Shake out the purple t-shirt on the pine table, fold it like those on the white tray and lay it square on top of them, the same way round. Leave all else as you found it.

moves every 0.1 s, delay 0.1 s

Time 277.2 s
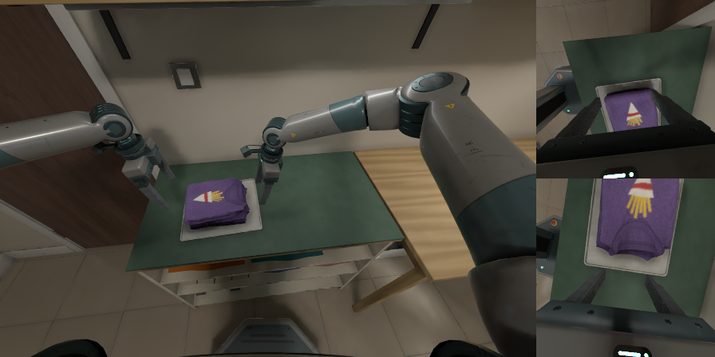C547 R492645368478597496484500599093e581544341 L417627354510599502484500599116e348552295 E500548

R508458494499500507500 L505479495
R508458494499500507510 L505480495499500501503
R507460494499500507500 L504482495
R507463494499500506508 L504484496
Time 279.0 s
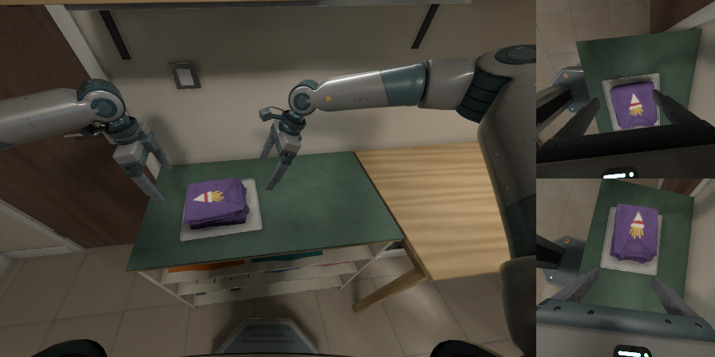C547 R496618365463593494484500599123e597534335 L419615352508600501484500599123e349548296 E500548

L501499499
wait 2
B497500500
B488500500
B475500500
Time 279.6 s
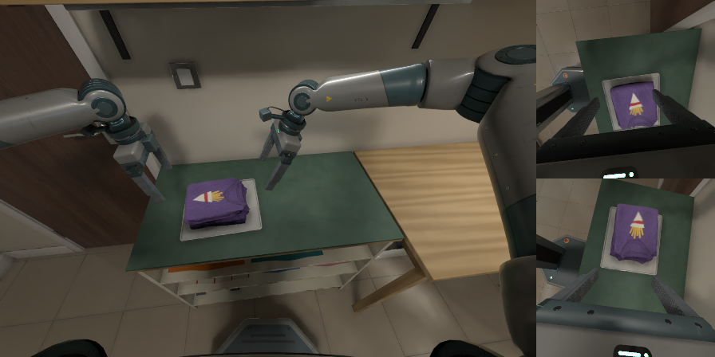C547 R496618364463593494484500599123e597534333 L420616352508600501484500599123e349548294 E500548

B462500500
B452500500
R501497496 B443500500
B438500500
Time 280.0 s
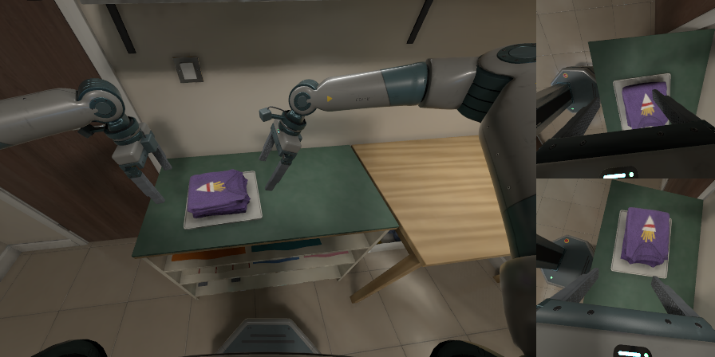C547 R496617364463593494484500599123e597533331 L419615351508600501484500599123e348547292 E500548

B437500500
B438500501
B441500501
B448500500
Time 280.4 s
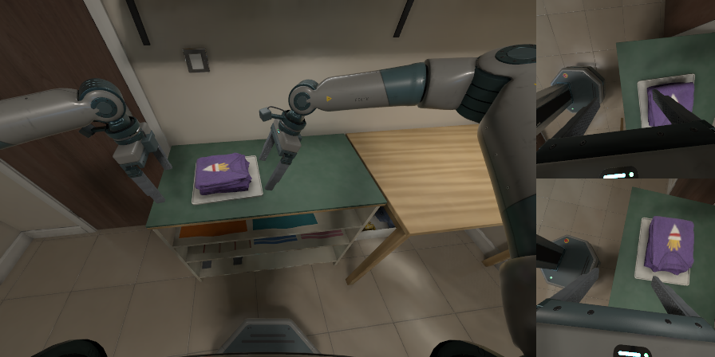C547 R496618365463593494484500599123e597534332 L419615352508600501484500599123e349548293 E500548

B458500500
B469500500
B482500500
hold
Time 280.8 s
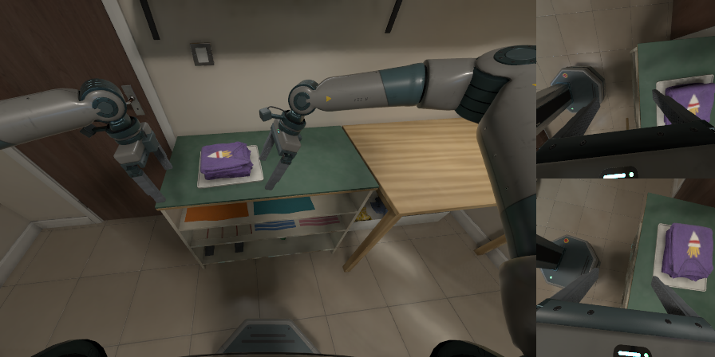C547 R496618366463593494484500599123e597534336 L420615353508600502484500599123e349548298 E500548

hold
hold
hold
hold
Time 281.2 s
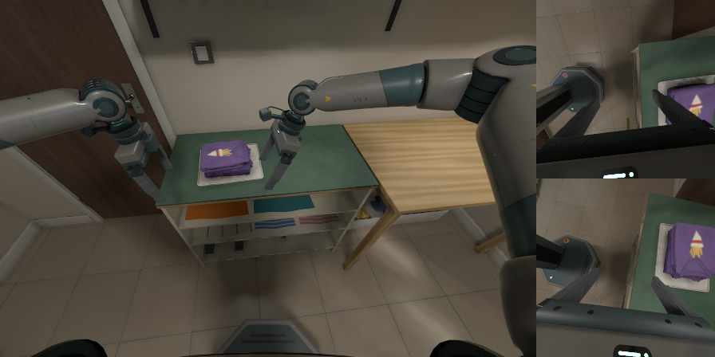C548 R496618365463593494484500599123e597534334 L420616352508600501484500599123e349548295 E500548

hold
hold
hold
hold
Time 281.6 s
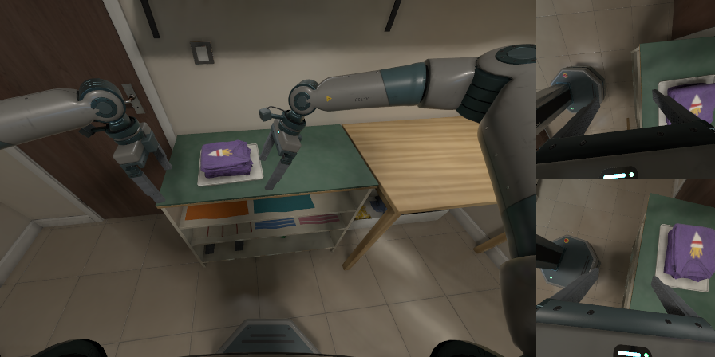C547 R496618365463593494484500599123e597534335 L419615352508600501484500599123e349548297 E500548

hold
hold
hold
hold
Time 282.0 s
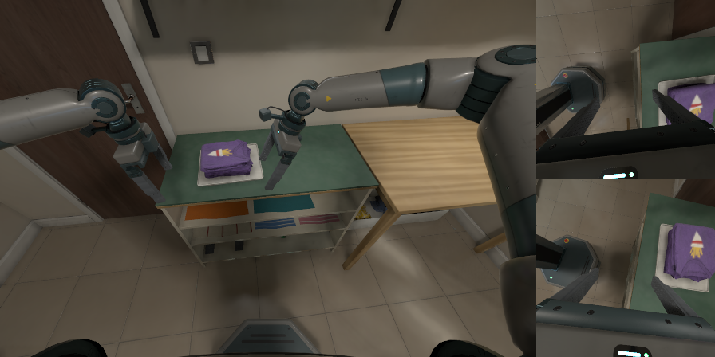C547 R496618365463593494484500599123e597534335 L419615352508600501484500599123e349548296 E500548

hold
hold
hold
hold
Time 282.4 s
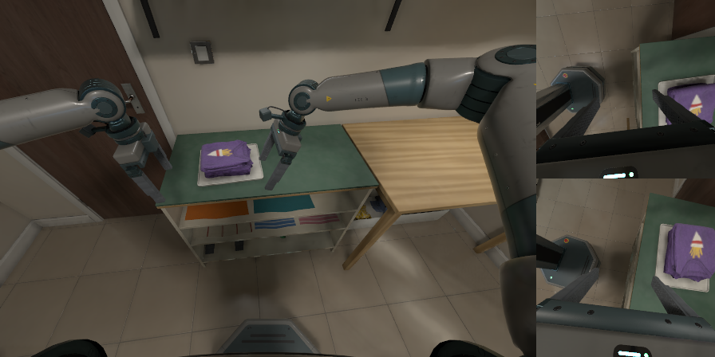C547 R496618365463593494484500599123e597534335 L419615352508600501484500599123e349548296 E500548

hold
hold
hold
hold
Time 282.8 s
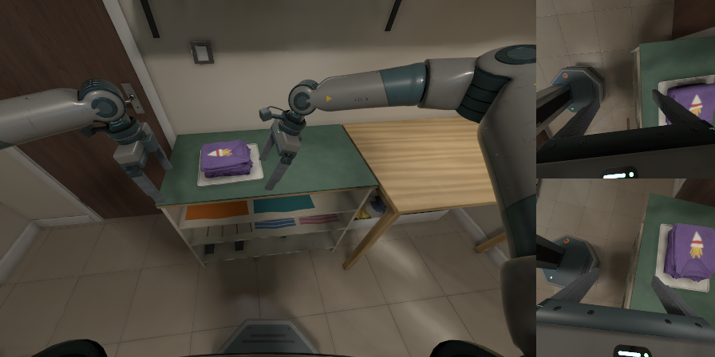C547 R496618365463593494484500599123e597534335 L419615352508600501484500599123e349548296 E500548

done
